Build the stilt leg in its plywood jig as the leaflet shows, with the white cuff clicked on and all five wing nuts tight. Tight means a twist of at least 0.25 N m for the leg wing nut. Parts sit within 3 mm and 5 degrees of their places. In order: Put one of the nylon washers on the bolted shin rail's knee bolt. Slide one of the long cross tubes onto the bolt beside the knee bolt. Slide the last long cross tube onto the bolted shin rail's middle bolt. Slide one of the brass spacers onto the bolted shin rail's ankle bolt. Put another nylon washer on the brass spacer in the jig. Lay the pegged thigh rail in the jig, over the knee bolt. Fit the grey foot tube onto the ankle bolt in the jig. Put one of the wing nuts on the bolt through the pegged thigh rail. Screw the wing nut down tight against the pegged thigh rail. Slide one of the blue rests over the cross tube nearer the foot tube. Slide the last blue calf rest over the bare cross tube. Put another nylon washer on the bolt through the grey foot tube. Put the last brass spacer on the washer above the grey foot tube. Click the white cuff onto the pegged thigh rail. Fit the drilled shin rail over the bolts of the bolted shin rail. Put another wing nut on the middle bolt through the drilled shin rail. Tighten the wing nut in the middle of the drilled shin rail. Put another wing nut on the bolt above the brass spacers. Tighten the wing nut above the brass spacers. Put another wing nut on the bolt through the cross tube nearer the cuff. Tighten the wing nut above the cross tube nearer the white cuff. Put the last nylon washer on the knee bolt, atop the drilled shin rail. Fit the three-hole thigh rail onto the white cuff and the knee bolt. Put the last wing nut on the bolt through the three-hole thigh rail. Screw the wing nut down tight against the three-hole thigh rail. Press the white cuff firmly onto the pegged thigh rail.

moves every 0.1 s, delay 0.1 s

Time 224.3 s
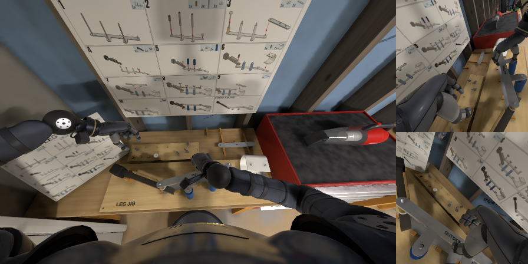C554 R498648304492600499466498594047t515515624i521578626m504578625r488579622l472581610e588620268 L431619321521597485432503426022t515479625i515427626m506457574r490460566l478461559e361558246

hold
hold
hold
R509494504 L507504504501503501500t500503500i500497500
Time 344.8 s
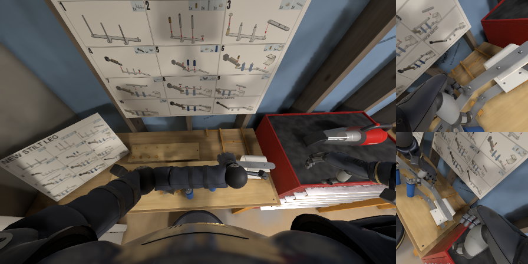C554 R609622291491600499455497589047t515515624i521578625m503578625r487579622l472581609e618499253 L535653309500600501493501400033t515488624i514424625m506456574r490460566l478461560e452616283

L515500503i501492500
L514500498
L513499494
L510499490i502500500
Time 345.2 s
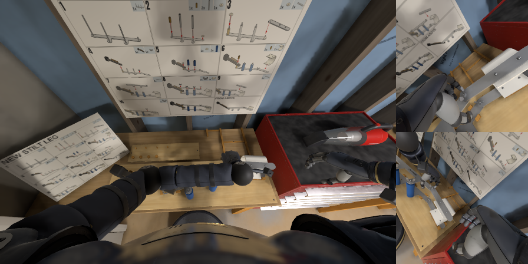C554 R609622291491600499455497589047t515515624i521578625m503578625r487579622l472581609e618499253 L540654310500600500494500400038t515488624i513414625m506456574r490460566l478461560e457615283

L507500488i502503500
L503500487i502505500
L499500486i502506500
L495500486i502508500
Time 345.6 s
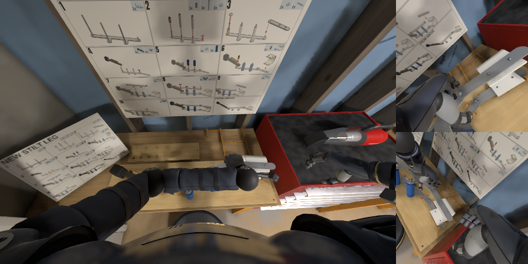C554 R609622291491600499455497589047t515515624i521578625m503578625r487579622l472581609e617499253 L542653306500600501494501400040t515488624i514411625m506456574r490460566l478461560e460616281

L491500488i501509501e492502500
L488500492i500510501
L486500497i499509500
L486501501
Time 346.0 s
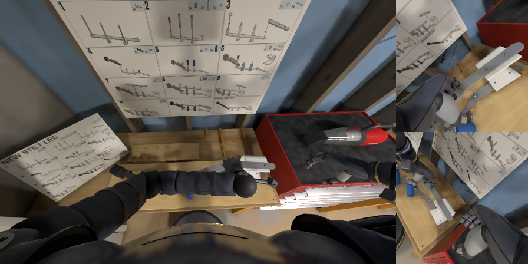C554 R609622291491600499455497589047t515515624i521578625m503578625r487579622l472581609e617499253 L539653302501600501493501400037t515488624i517417626m506456574r490460566l478461560e456617280

L487500505
L489500509i499500500
L493500512i499498500
L497501513i498496500
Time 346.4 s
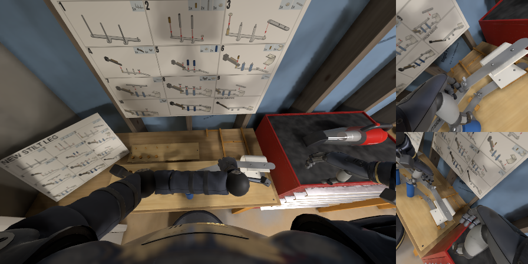C554 R609622291491600499455497589047t515515624i521578625m503578625r487579622l472581609e617499253 L534653304501600501493501400033t515488624i516424625m506456574r490460566l478461560e452617281

L500501514i498494500
L504501514i498493500
L506500512i499492500
L505500507i499491500
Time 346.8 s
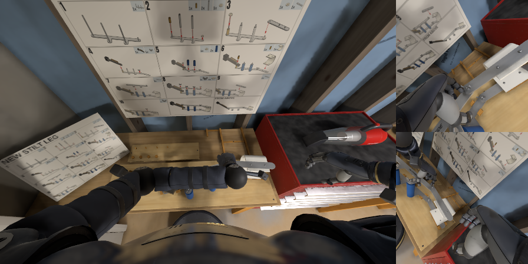C554 R609622291491600499455497589047t515515624i521578625m503578625r487579622l472581609e617499253 L535654309500600501493501400033t515488624i515424625m506456574r490460566l478461560e452616283

Li500492500
hold
Li501495500
hold
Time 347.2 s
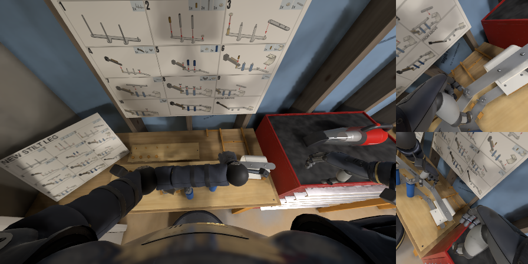C554 R609622291491600499455497589047t515515624i521578625m503578625r487579622l472581609e617499253 L536654310500600501494501400037t515488624i514416625m506456574r490460566l478461560e453616283

L501500501
L505500502i502499501
L510500502
L513500499i502501500e512496502
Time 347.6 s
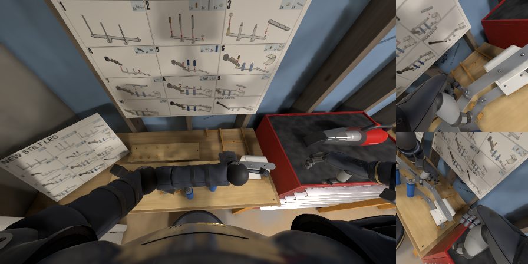C554 R609622291491600499455497589047t515515624i521578625m503578625r487579622l472581609e618499253 L536654311500600501494501400038t515488624i514414625m506456574r490460566l478461560e454616283

L513500496i501501500
L511500493i501502500
L509500489i501503500
L505500487i501504500
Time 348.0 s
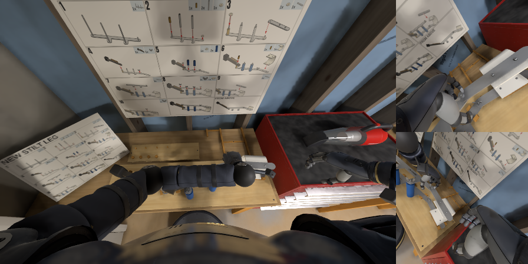C554 R609622291491600499455497589047t515515624i521578625m503578625r487579622l472581609e617499253 L541654309500600501494501400038t515488624i515414626m506456574r490460566l478461560e458615283

L501500486i501505500
L497500486i501506500
L493501487i501507500
L489501490i500507500
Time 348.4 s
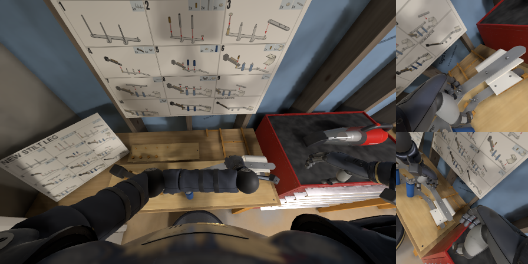C554 R609622291491600499455497589047t515515624i521578625m503578625r487579622l472581609e617499253 L542654304501600501493501400038t515488624i516414625m506456574r490460566l478461560e459616281

L486501494i500507500
L486500498i499506500
L486500502
L488500507
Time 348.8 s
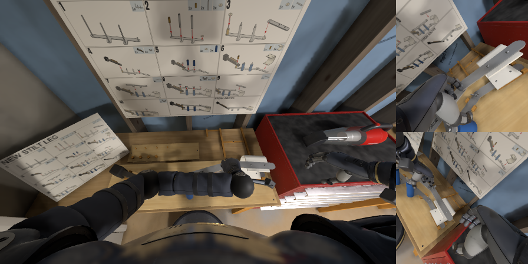C554 R609622291491600499455497589047t515515624i521578625m503578625r487579622l472581609e617499253 L537654302501600501493501400035t515488624i517420626m506456574r490460566l478461560e455618280

L490501511
L494501512i498498499e495496507
L497501513i498496499
L501500514i498494500
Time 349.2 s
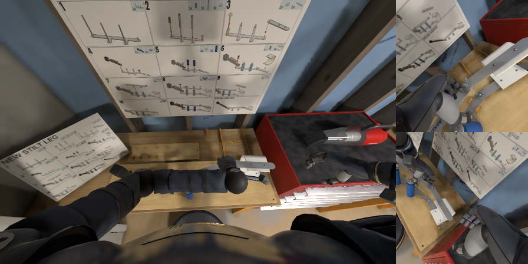C554 R609622291491600499455497589047t515515624i521578625m503578625r487579622l472581609e617499253 L534654305501600501493501400033t515488624i516425625m506456574r490460566l478461560e451617282

L505500513i499492500
L509500511i499491500
L512500508i500491500
L515500503i500492500
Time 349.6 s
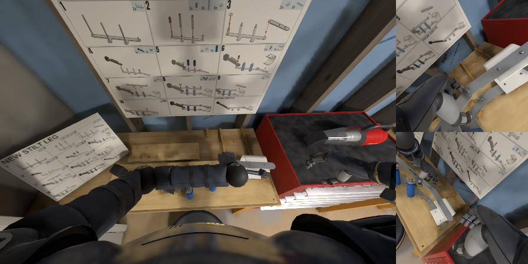C554 R609622291491600499455497589047t515515624i521578625m503578625r487579622l472581609e618499253 L536654310500600501493501400035t515488624i514421625m506456574r490460566l478461560e453616284

L515500498
L513500493i501497501
L510500490i502500501
L506500488i502503501
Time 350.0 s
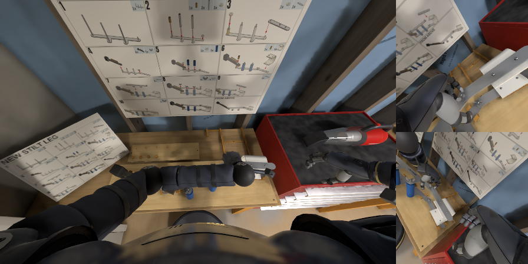C554 R609622291491600499455497589047t515515624i521578625m503578625r487579622l472581609e617499253 L541654310500600501494501400039t515488624i513412625m506456574r490460566l478461560e458615282

L503500487i502505500
L499500486i502507500
L495500486i502508500
L491500489i501509500e492501500
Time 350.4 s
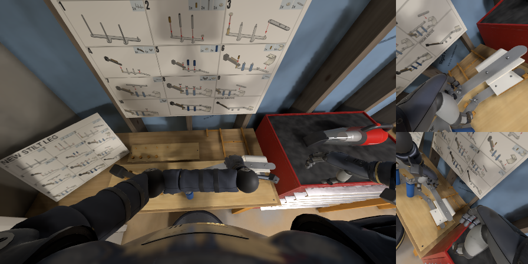C554 R609622290491600499455497589047t515515624i521578625m503578625r487579622l472581609e617499253 L542654305500600501494501400040t515488624i515411625m506456574r490460566l478461560e460616280

L488500492i500510500
L486500496i500509500
L485501501i499507500
L487501506
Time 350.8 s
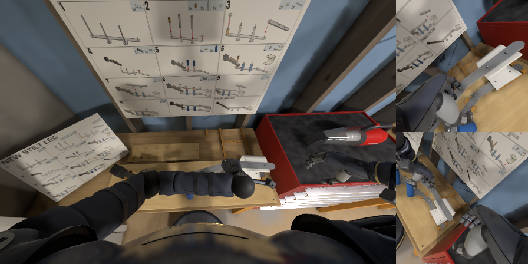C554 R609622291491600499455497589047t515515624i521578625m503578625r487579622l472581609e617499253 L538654302501600501493501400036t515488624i517419625m506456574r490460566l478461560e455617281

L489500509
L493500512i499498500
L496500514i498496500
L500500514i498494500
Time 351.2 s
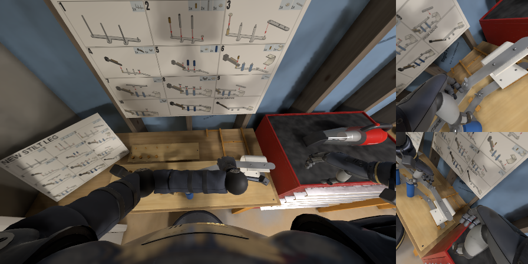C554 R609622291491600499455497589047t515515624i521578625m503578625r487579622l472581609e617499253 L534654305500600501493501400032t515488624i516425625m506456574r490460566l478461560e451617282

L504501513i498492500
L508501511i499491500
L511500509i499490500
L514500505i500491500
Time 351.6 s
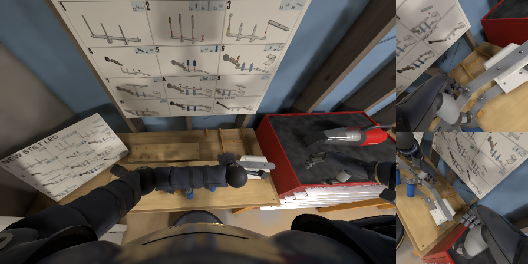C554 R609622291491600499455497589047t515515624i521578625m503578625r487579622l472581609e618499253 L535655310500600501493501400034t515488624i514422625m506456574r490460566l478461560e453616283

L515500500e514496502
L511499498
Li502499501
Li503501501
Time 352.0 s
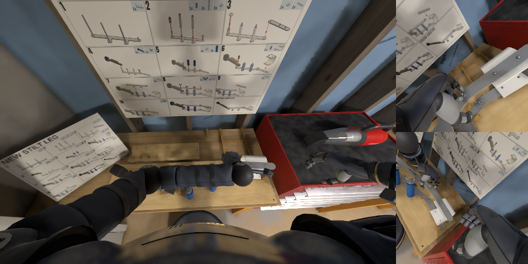C554 R609622291491600499455497589047t515515624i521578625m503578625r487579622l472581609e618499253 L540655310500600501494501400038t515488624i513413625m506456574r490460566l478461560e457615283

L503499500i503502501
Li503503500
Li503504500
Li503504500
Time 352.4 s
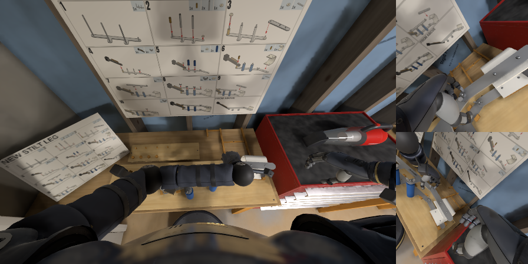C554 R609622291491600499455497589047t515515624i521578625m503578625r487579622l472581609e618499253 L540655311500600501494501400038t515488624i514414626m506456574r490460566l478461560e458615283

hold
Li502504500
L503499499t500493500i501500500
L502499501t500489500i500499500
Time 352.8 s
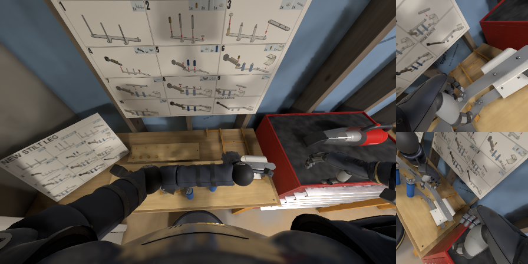C554 R609622291491600499455497589047t515515624i521578625m503578625r487579622l472581609e618499253 L540655311500600501494501400038t515488624i515415625m506456574r490460566l478461560e457615283

L502499503t500489500
L501499504t500491500
L500500504t500491500
L498500504t500500499i500505500
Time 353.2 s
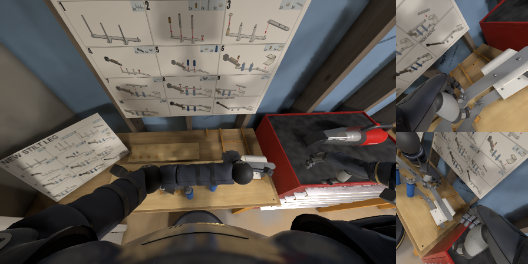C554 R609622291491600499455497589047t515515624i521578625m503578625r487579622l472581609e617499253 L540654312500600501493501400026t515477624i515414625m506456574r490460566l478461560e457614284

L498500504t501488496i502520498m500500498r500500498l500500498
L498500504t500499500i500503500m499500500r500500501l501500500
L498500504t500501501i499500500r500500501
L499500503t499503502m500500501l500500501
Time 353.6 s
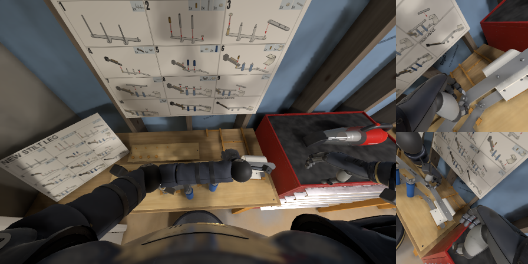C554 R609622291491600499455497589047t515515624i521578625m503578625r487579622l472581609e618499253 L539655314500600501493501400012t516468622i516425625m506456573r490460565l479461559e456614284

L499500504t500499501
L499500504t500498500i501505500
L498500503500504500500t502482494i503522496m500500498r500500498l500500498
L499499501500511500500t499499500i500503500m500501500r500499500l501500500
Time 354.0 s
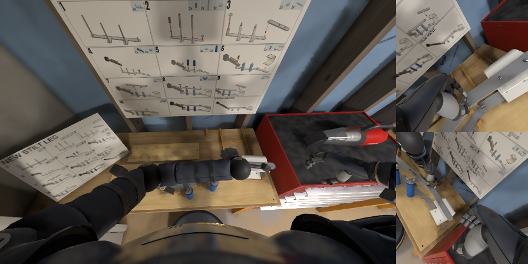C554 R609622291491600499455497589047t515515624i521578625m503578625r487579622l472581609e617499253 L539655315500600501493501400015t515470624i515423625m506456574r490460566l478461560e456614285

L500499500500519500500t499505501i499504501m500500501r500500501
L499500501500526500500t499498499i500504499m500500501r500500501
L499500500499530500500t501479492i503524493m500500497r500500497l500500498e474488516
L499500500499531500500t503464483i507536484
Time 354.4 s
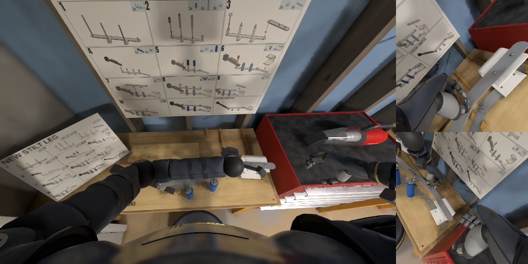C554 R609622291491600499455497589047t515515624i521578625m503578625r487579622l472581609e617499253 L539654316500600501468501405009t517468624i515431625m506457574r490460566l479461559e449612288

L500499500500531499500t502467483i506533484m500500497r500500497l500500497
L500500499500531499500t501474487i505525488m500500497r500500497l501500497
L502500499500531499500t498481491i503516493m500500497r500500497e484480517
L502500499500531500500t496489495i502509497m500500497r500500497l501499498
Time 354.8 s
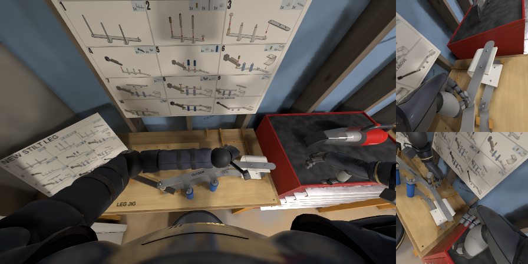C554 R609622291491600499455497589047t515515624i521578625m503578625r487579622l472581609e618499253 L539654316500600500429500429000t521459622i516443623m506457570r490460562l479461556e440606295

L502500498499531500500t494497499i500501500m500500497r500500497l500500498
L502500498499531500500t493505501i499493502m500500497l500500498
L502500497499531499500t492506502i499493502m500500497r500499498l500500498
L502500497499531499500t490509503i499491502m500499500r499498500l500499500
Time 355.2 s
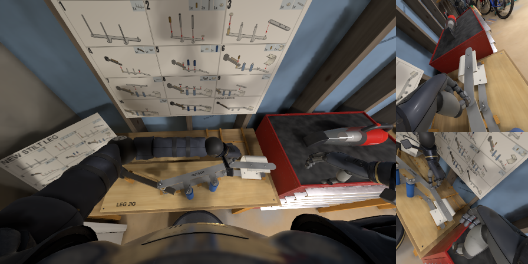C554 R609622290491600499455497589047t515515624i521578625m503578625r487579622l472581609e618499253 L538654316499600500405500468000t525459622i516441624m507457566r490460559l479460553e436596302

L501500497500531500500t490508502i499493501m500500503r499499503l500500503
L501501497500532500500i500497501m500500505
L501501496499532500500r500501503l500500503
L500501496499532500500t488505502i500500501
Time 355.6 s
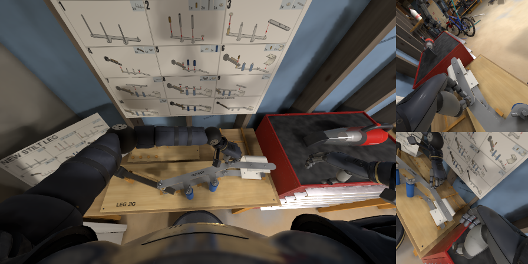C554 R609622290491600499455497589047t515515624i521578625m503578625r487579622l472581609e618499253 L539654316500600501401500512000t527459622i516439624m507457568r490459561l479460555e439588306

L500501495499528500500t488504501i500501500m500500499r500500499l500500499
L499500499500492500500m500500498r500499498
Lt486502502r500499498l500499498
L498499499t488499501m500499498r500499498
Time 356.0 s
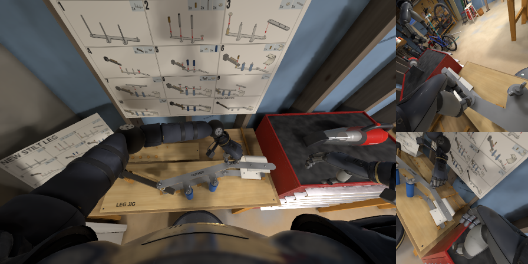C554 R609622290491600499455497589047t515515624i521578625m503578625r487579622l472581609e617499253 L539654316500600500405500532000t528460622i516441624m507457568r490459561l478460555e442588306

Lt489501501
Lt490504501l501500499
L500500499500503500500t489502501i500501500
L500501498500507501500t489503501i500499500m500501501r500500501l501501501
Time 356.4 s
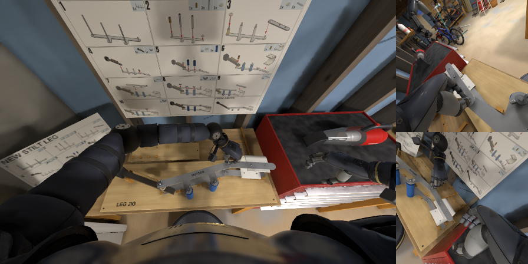C554 R609622291491600499455497589047t515515624i521578625m503578625r487579622l472581609e617499253 L539654317501600500403501526000t526459622i516439624m507456566r490458559l478459554e441588307

L500501496499511501500i500498500m500501502r500501502
L500501496499514501500t489508501m500501503r500501503l500501502
L500501496499513501500t488509502m500500503l500500502
Lr500500502l500500502
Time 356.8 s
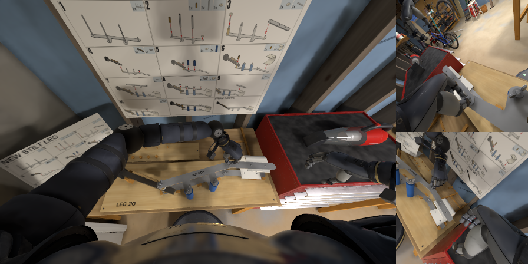C554 R609622290491600499455497589047t515515624i521578625m503578625r487579622l472581609e617499253 L539654316500600500408500538000t528458622i515438624m507457568r490459561l479460555e444588306

L498501495500504500500m499500502r500500502
Lt486507502
L498501495t486508502i500498501
R499496499
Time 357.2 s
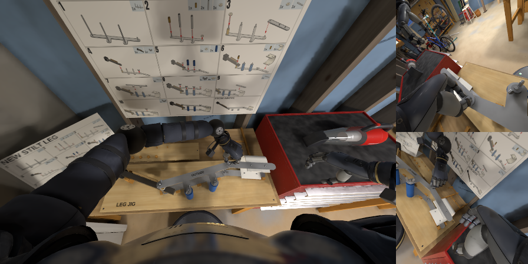C554 R609622290491600499455497589047t515515624i521578625m503578625r487579622l472581609e617499253 L539654317500600500410500543000t529460622i516439624m506457571r490459563l478460557e445589306

R499487499
R499475498 Ll501500501
R499463499e473471494 Lm500500501
R499456499e471470483 Li500497501r500500501
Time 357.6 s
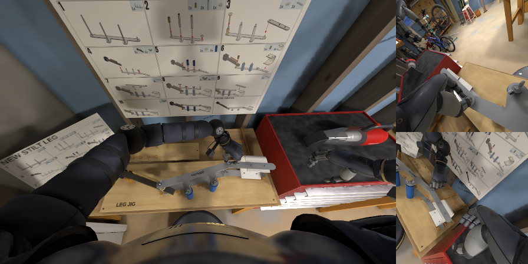C554 R609616290491600499455497589047t515515624i521578625m503578625r487579622l472581609e613494253 L539654316500600500410500543000t529460622i516440625m506457571r490459564l479460557e445589306

R498456498e476475466
R498460497e489487442
R500467498e500500437
R502476498e503506451 Lt486508503i500498500
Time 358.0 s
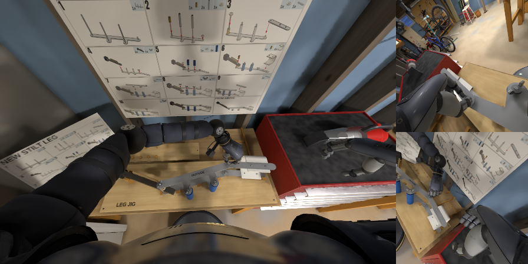C554 R609598290491600499454497589047t515515624i521578625m503578625r487579622l472581609e604484237 L539654316500600500410500543000t529460622i515439625m506457572r490459564l479460558e445589306

R501487499e502505475 Lm500500501
hold
hold
hold
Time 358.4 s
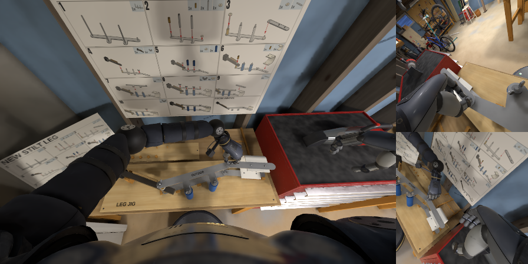C554 R609592291491600499455497589047t515515624i521578625m503578625r487579622l472581609e604486224 L539654317500600500410500543000t529461622i515439625m506457573r490459564l479460558e445589306

hold
hold
R500499497
R499499497
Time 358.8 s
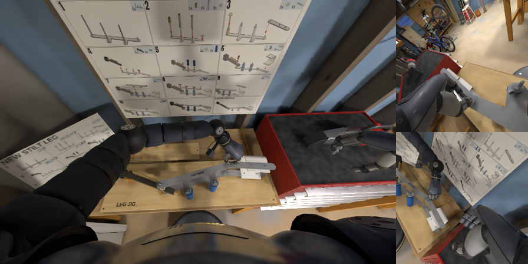C554 R609592291491600499455497589047t515515624i521578625m503578625r487579622l472581609e604486224 L539654316500600500410500543000t529460622i515438625m506457573r490459564l479460558e445589306

hold
hold
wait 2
R498501501501499500500
R496503507502498499500
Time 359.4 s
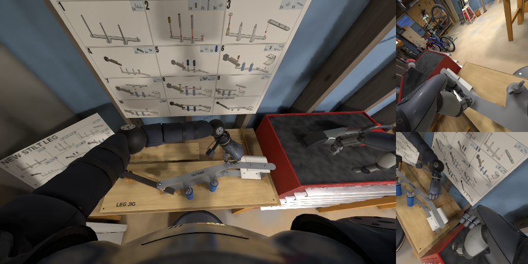C554 R609592290491600499455497589047t515515624i521578625m503578625r487579622l472581609e604486224 L539654316500600500410500543000t529460622i515438625m506457573r490459564l479460558e445589306

R495506513503498498500
R492508519504497498500
R489510524506496498500e517513511
R486512529507495497500e519516514
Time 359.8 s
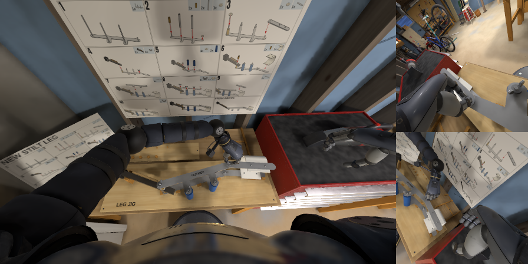C554 R607595296493600502451494587047t515515624i521578625m503578625r487579622l472581609e608489226 L539654316500600500410500543000t529460622i515438625m506457573r490459564l479460558e445589306

R483514532508495497500e522521515
R479514535509495497500e524525516
R476513537510496497500e526530516
R473512537510497498500e527535516
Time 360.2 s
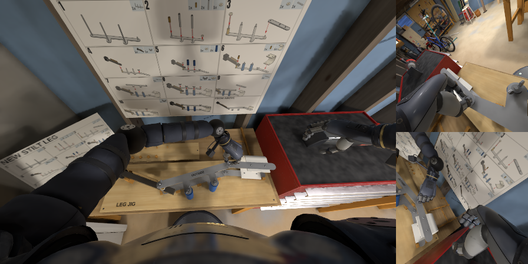C554 R600600311496599513445487582047t515515624i521578625m503578625r487579622l472581609e617497233 L539654316500600500410500543000t529460622i515438625m506457573r490459564l479460558e445589306

R472510537510498498500e526540516
R471508535510499498500
R471506532509501498500e523549514
R472504529508503499500e521554512
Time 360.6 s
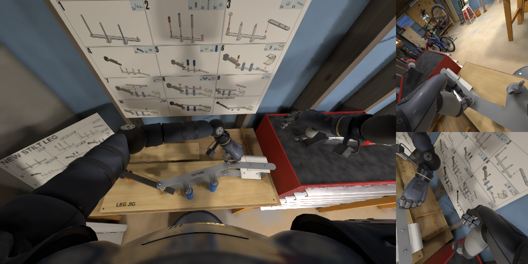C554 R589605328499597526441478578047t515515624i521578625m503578625r487579622l472581609e628513241 L539654316500600500410500543000t529460622i515438625m506457573r490459564l479460558e445588306

R475503524506503499500e518558509
R480501520504504500500e514560505
R484500514501505500500e510560502
R489500509499506500500
